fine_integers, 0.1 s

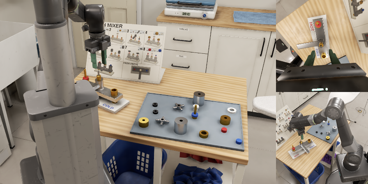R 485 -274 189, 0 0 -100, 41 -91 0, 46. Base. Camera -660 67 737, 78 -36 -51, -42 -91 0
48460,-27378,18913,-30702,-6592,24,4643,0,0,0

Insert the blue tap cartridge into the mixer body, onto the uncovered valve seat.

45803,-29805,21967,-31114,-4185,29,4643,-5,18,0
